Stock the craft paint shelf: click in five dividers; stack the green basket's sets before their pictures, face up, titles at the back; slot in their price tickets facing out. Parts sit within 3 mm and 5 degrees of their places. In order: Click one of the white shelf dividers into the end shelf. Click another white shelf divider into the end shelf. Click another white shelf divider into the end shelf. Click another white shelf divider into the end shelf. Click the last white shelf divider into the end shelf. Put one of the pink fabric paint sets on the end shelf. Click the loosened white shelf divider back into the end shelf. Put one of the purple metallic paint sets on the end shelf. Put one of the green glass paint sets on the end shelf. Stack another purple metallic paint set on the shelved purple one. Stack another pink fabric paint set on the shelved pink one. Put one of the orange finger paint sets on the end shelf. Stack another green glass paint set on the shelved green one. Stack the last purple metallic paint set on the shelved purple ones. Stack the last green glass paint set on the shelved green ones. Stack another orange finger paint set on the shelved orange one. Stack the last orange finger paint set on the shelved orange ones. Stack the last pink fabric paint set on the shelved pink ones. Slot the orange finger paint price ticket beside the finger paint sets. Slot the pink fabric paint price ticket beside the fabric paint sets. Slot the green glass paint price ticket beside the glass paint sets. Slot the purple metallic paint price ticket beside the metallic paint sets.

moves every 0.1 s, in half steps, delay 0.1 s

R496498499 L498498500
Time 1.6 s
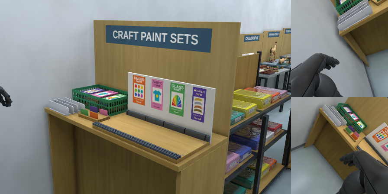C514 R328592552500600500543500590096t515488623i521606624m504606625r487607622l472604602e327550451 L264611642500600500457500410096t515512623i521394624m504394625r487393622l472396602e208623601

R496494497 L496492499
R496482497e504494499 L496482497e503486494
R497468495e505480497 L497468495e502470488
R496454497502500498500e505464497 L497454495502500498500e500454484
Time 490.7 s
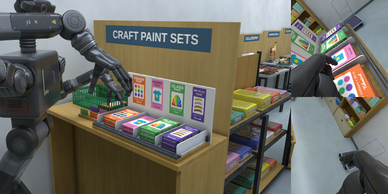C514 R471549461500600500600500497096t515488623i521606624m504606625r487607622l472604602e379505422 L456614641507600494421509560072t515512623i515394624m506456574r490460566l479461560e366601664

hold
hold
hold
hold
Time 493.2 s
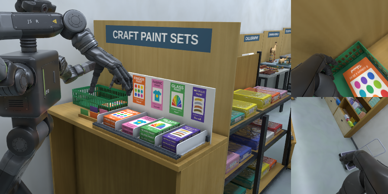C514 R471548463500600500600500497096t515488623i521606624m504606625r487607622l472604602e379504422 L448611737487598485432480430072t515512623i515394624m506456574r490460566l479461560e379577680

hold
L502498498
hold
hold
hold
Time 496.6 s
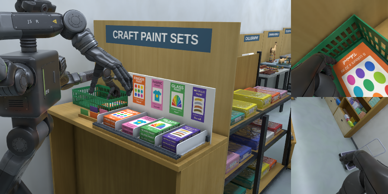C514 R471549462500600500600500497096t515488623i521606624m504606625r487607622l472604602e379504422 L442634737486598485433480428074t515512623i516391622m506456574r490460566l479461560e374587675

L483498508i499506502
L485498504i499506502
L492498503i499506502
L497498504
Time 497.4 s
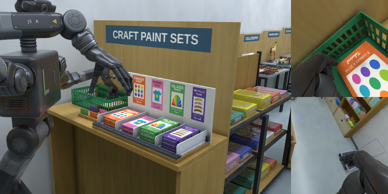C514 R471548462500600500600500497096t515488623i521606624m504606625r487607622l472604602e379505422 L439632740486598485433480428071t515512623i515397625m506456574r490460566l479461560e374586675

L506428501i500499500e498470514
L504420499i501496499
L503422496
L503436496
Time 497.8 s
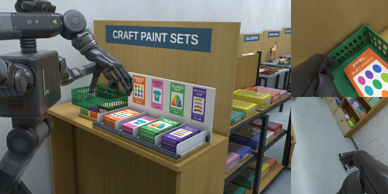C514 R471549462500600500600500497096t515488623i521606624m504606625r487607622l472604602e379505422 L439619740486598485433480428071t515512623i515396624m506456574r490460566l479461560e374581678

L502452498
L500476498
L502490498
hold
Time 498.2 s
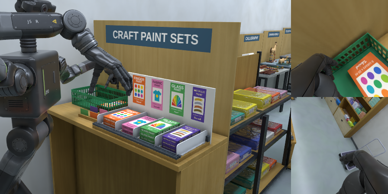C514 R471548462500600500600500497096t515488623i521606624m504606625r487607622l472604602e379505422 L439611740486598485433480428071t515512623i515396624m506456574r490460566l479461560e375578679

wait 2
Lt500501500i500497499m500500501
Lt500507497i501490496m500496512r500499505l500500501
Lt500515492i503482490m498473534r498492527l500500515
Lt499520487i505480487m498436538r495456548l497480540
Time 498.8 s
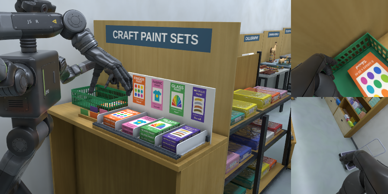C514 R471549462500600500600500497096t515488623i521606624m504606625r487607622l472604602e379505422 L440611740486598485433480428079t515516622i516390622m506455582r490460569l479461561e375578679

Lt501518486i505483487m498422521r493420536l492438539
Li503490490m500442502r495423514l490416509
Lt500505495m501472494r502449492l494436488
Lm500489495r504479490l498470480
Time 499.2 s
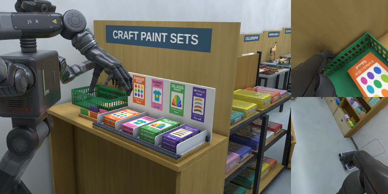C514 R471549462500600500600500497096t515488623i521606624m504606625r487607622l472604602e379505422 L440611740486598485433480428096t516536607i521371608m504377612r483383612l470392599e375578679

Li500500499m500494497l500491490
hold
Le515522492
Le528536488
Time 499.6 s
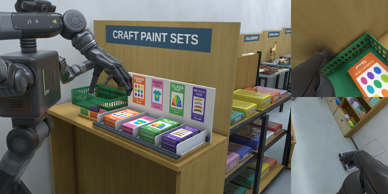C514 R471548462500600500600500497096t515488623i521606624m504606625r487607622l472604602e379505422 L440611740486598485433480428096t515537607i521370607m504370608r487370604l469375584e375578679

L502498498e536540485
Le536534485
Le541534483
Le541532483
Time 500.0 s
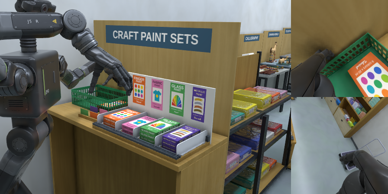C514 R471548462500600500600500497096t515488623i521606624m504606625r487607622l472604602e379504422 L439611740486598485433480428096t515537606i521370607m504370608r487370604l469375583e381585676

Le545528484
Le545524482
Le549520482
Le547516482
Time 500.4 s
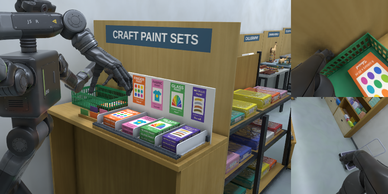C514 R471548462500600500600500497096t515488623i521606624m504606625r487607622l472604602e379505422 L439611740486598485433480428096t515537606i521370607m504370608r487370604l469375583e390590673

hold
hold
hold
hold
hold
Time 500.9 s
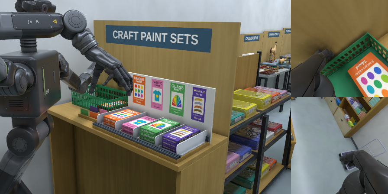C514 R471549462500600500600500497096t515488623i521606624m504606625r487607622l472604602e379504422 L440611740486598485433480428096t515537606i521370607m504370608r487370604l469375583e396592671

L501492494500496500500t500495505i500505505m500506505r500505505l502505506
L499488490502492500500t500489509i500511509m500511509r500511509l503510510
L497490479504480499500t500492507i500501501m500501500r500505505l501504505
L492494469504464499500t500488507i500506503m500503501r500505504l501503503
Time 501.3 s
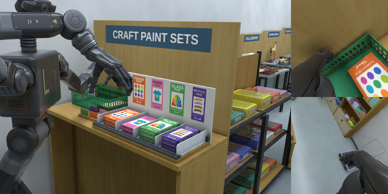C514 R471549462500600500600500497096t515488623i521606624m504606625r487607622l472604602e379504422 L439610739487598485436480426096t515530613i521377613m504377614r487376610l471382591e396593671

L490504458506446499500t500501499i500504503m500504503r500502502l500502502
L492514453508434501500t500501499i500504504m500504504r500504503
L506518458510426501500t500502499i500502503m500504504
L520514470510424501500t500499501i500502502m500503502
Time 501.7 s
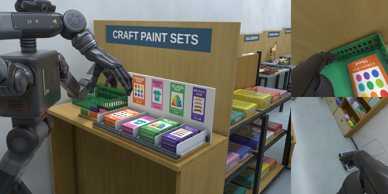C514 R471549462500600500600500497096t515488623i521606624m504606625r487607622l472604602e379504422 L438612732493599486469485406096t515527614i521380615m504379616r487380613l472384593e396602664

L536510487510424503500t500497502i500503501m500501500
L545506498509424505500t501486506i500510504m500505502
L539500497507424505500t500499500i500501500m500500501
L524494487507424507500t500494503i500503502m500502501
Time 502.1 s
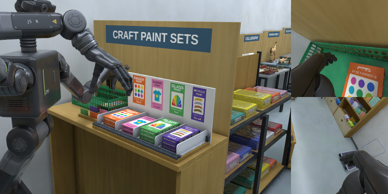C514 R471549462500600500600500497096t515488623i521606624m504606625r487607622l472604602e379504422 L444614729497600491521491403096t515520618i521386618m504383618r487381614l472384593e404604659

L501488476507426507500t500506497i500495498m500498500e558484486
L484486466507428507500e573492466
L479492465503440506500e579498452
L482500467501452506500e571496451
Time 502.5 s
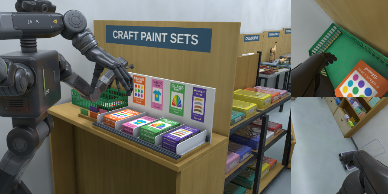C514 R471549462500600500600500497096t515488623i521606624m504606625r487607622l472604602e379504422 L444612725497600494566497425096t515523616i521383617m504382618r487381614l472384593e417601656

L487508478499468506500e547496464
L491510489499484504500e525498477
L497508495500494502500
hold
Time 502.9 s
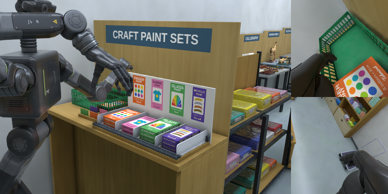C514 R472549462500600500600500497096t515488623i521606624m504606625r487607622l472604602e379505422 L442614721495600493579499439096t515524616i521382617m504381618r487381614l472384593e428600649

hold
hold
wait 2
L498500500
L496500501
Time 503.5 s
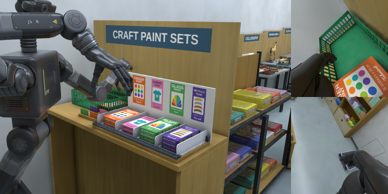C514 R471549462500600500600500497096t515488623i521606624m504606625r487607622l472604602e379505422 L442614721495600493579500439096t515524616i521382617m504381618r487381614l472384593e428600648

hold
hold
hold
L502508498502500500500
L502518498e508506485
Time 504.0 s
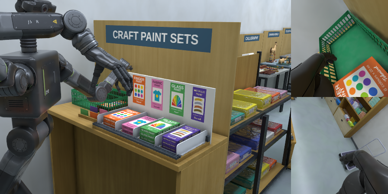C514 R471549462500600500600500497096t515488623i521606624m504606625r487607622l472604602e379505422 L441614721495600493579500439096t515524616i521382617m504381618r487381614l472384593e428601648

L502528498e515506476
L502534498e518506472
L500542498e516508472
L500546500e516508472
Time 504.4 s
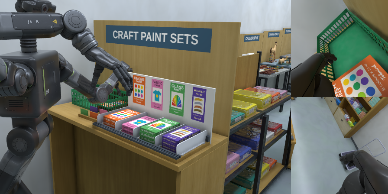C514 R471549462500600500600500497096t515488623i521606624m504606625r487607622l472604602e379504422 L442620721495600494579500439096t515524616i521382617m504381618r487381614l472384593e430602645

L500550500e514508474
L502550498e505510478
L503542496
L503534496
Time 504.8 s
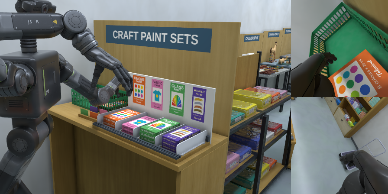C514 R471549462500600500600500497096t515488623i521606624m504606625r487607622l472604602e379505422 L442630721495600494579500439096t515524616i521382617m504381618r487381614l472384593e432603640

L503522496
L502514498
L502510498
L500510498
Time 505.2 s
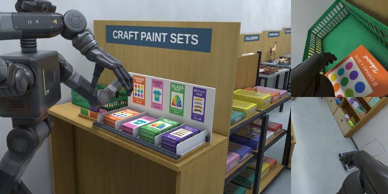C514 R471549462500600500600500497096t515488623i521606624m504606625r487607622l472604602e379505422 L442635721495600494579500439096t515524616i521382617m504381618r487381614l472384593e432605639

L500506498
L500504500
L498504502
L495504503
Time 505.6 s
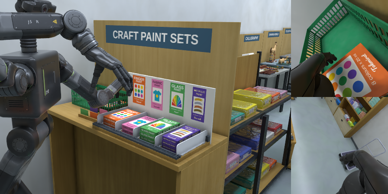C514 R471549462500600500600500497096t515488623i521606624m504606625r487607622l472604602e379505422 L443637721495600494579500439096t515524616i521382617m504381618r487381614l472384593e431605638

L494502503
L493500505
L491498505
L491498505
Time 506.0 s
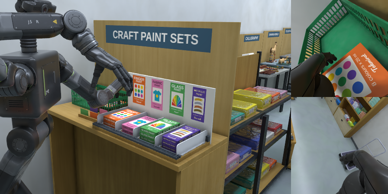C514 R471549462500600500600500497096t515488623i521606624m504606625r487607622l472604602e379505422 L442638721495600494579500439096t515525616i521382617m504381618r487381614l472384593e431605639

L493498505
L493500505t499499501
hold
hold
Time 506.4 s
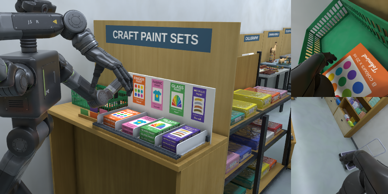C514 R471549462500600500600500497096t515488623i521606624m504606625r487607622l472604602e379505422 L440638722495600494579500439096t515525616i521382617m504381618r487381614l472384593e430605639

hold
L502498498
L506500499
L508504497498502500500
L510508497
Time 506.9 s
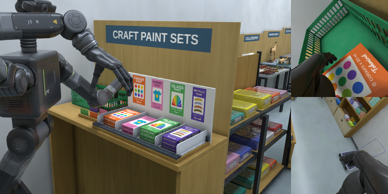C514 R471549462500600500600500497096t515488623i521606624m504606625r487607622l472604602e379505422 L441638722495600494579500439096t515525616i521382617m504381618r487381614l472384593e430605639

L506512499
L502512498500500498500
L500508500
hold
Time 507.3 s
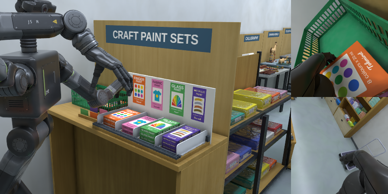C514 R471549462500600500600500497096t515488623i521606624m504606625r487607622l472604602e379505422 L442640722496600493579499439096t515524616i521382617m504381618r487381614l472384593e430605639

Lt500500499
hold
hold
L500498498t500495504i500506504m500507504r500506504l500504504
Lt500489507i500511507m500511506r500511507l500509508
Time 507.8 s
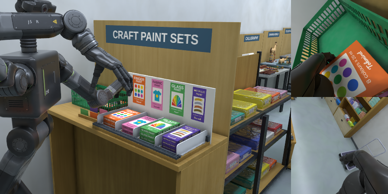C514 R471549462500600500600500497096t515488623i521606624m504606625r487607622l472604602e379505422 L442640722496600493579499439096t515524616i521382617m504381618r487381614l472384593e430605639

Lt501493504i500503501m500502500r500506504l500506505
Lt501488503i500506501m500500498
Lt502480505i499510502m500500498r500499499
Lt501483505m500503500r500503501
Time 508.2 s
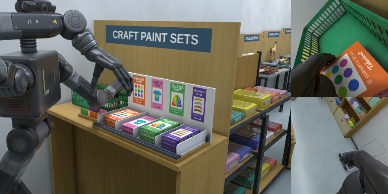C514 R471549462500600500600500497096t515488623i521606624m504606625r487607622l472604602e379505422 L442640722496600493579499439096t515522618i521384618m504386620r487387619l471391599e430605639

Lt500485504i499510504m500506502r500506502l500501500
L500500500
Lt500486504i500510504m500506502l500501501
Li500510504
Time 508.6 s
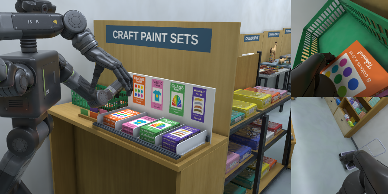C514 R471549462500600500600500497096t515488623i521606624m504606625r487607622l472604602e379505422 L442640722496600493579499438096t515517619i521386618m504387620r487387619l472392599e430605639

hold
hold
L500498500
L500494500
L500488500
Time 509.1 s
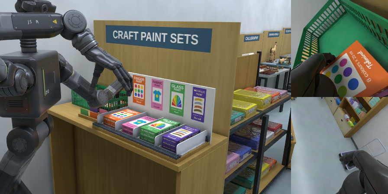C514 R471549462500600500600500497096t515488623i521606624m504606625r487607622l472604602e379505422 L442640722496600493579499438096t515517620i521386619m504387621r487388619l471392600e430605639

L500480500t499487503r501505502
L500474500
L500472500
L498480498t497488503r501507502
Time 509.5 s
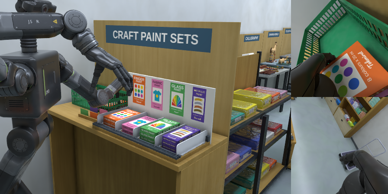C514 R472549462500600500600500497096t515488623i521606624m504606625r487607622l472604602e379505422 L442637722496600493579499439096t516516620i521386619m504387621r487388619l471392600e431605639

L498488498
L500494498
hold
hold
L500484500t496489503m501506502
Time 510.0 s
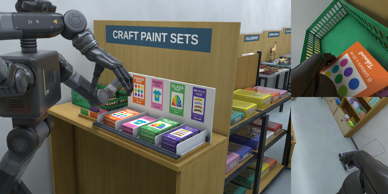C514 R472549462500600500600500497096t515488623i521606624m504606625r487607622l472604602e379505422 L442636722496600493579499439096t516517620i521387619m504388621r488388619l471392600e431604640

L500470500
L498446500
L498424498e524474503
L500400498e547452498
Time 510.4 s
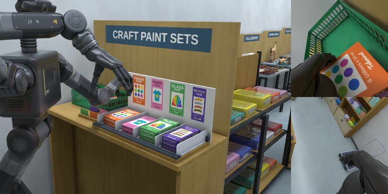C514 R472549462500600500600500497096t515488623i521606624m504606625r487607622l472604602e379505422 L442631722496600493579499439096t515518620i521387619m504388622r488388619l471392600e432603640

L500388498e562434492
L497388495500504500500e557432494
L489394494500510502500e548438490
L471414490500522502500e528468486
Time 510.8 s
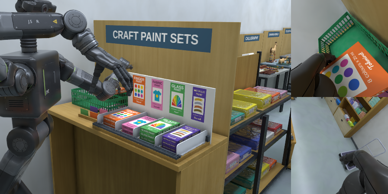C514 R472549462500600500600500497096t515488623i521606624m504606625r487607622l472604602e379505422 L442611722497600493578498438096t514518620i521387619m504388622r488388619l471392600e442592640

L452438485500536500500e511500481
L432464479500554498500e493530479
L419478475500566498500t498489503i499508503
L411486472500572500500
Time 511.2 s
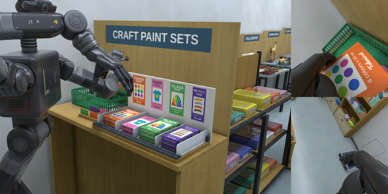C514 R472549462500600500600500497096t515488623i521606624m504606625r487607622l472604602e379504422 L434598720495600494562498421096t514518620i521387619m504388622r488388619l471392600e446590636

L409488469500572500500
L409490469500574500500
L411488472498574500500e491486533
L419488471498574498500e512450542
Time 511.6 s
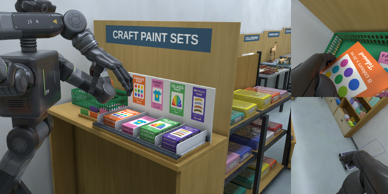C514 R471549462500600500600500497096t515488623i521606624m504606625r487607622l472604602e379504422 L416596714494600497517498401096t514518620i521387619m504388622r488388619l471392600e441596636

L434490469498574498500e522424547
L462496465500574498500e523418541
L491498462500574498500e524420532
L520500458498574498500t499489503r500507502e528418518
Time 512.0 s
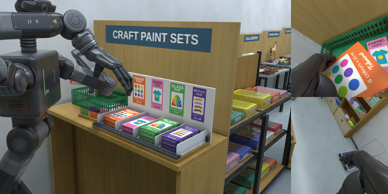C514 R471548462500600500600500497096t515488623i521606624m504606625r487607622l472604602e379504422 L403595708495600499467497406096t514518620i521387619m504388622r488388619l471392600e444584645

L536498456498574498500e527420508
L546498456500574498500e528408500
L548500456501574496500e529392496
L548500456499574496500e521388495
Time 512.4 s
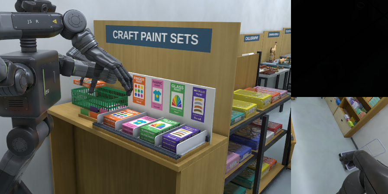C514 R471549462500600500600500497096t515488623i521606624m504606625r487607622l472604602e379504422 L408596700497600501425498434096t515518620i521387619m504388622r487389619l471392600e449567647

L546500456499574496500e511392495
L546500458501574496500e508406489
L546500458501574496500e504424486
L546498456501574496500e502434484
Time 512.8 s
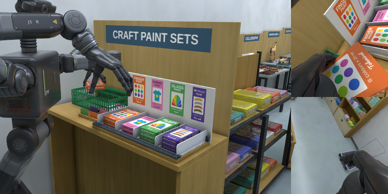C514 R471549462500600500600500497096t515488623i521606624m504606625r487607622l472604602e379505422 L418597691501600500402501479096t515518620i521387619m504388622r487389619l471392600e453547645

L551504452499572496500e501434480
L557512449501562496500e505428466
L567522440500554498500e507422450
L576532430502544498500i499508503m501506501r501508503e506424440
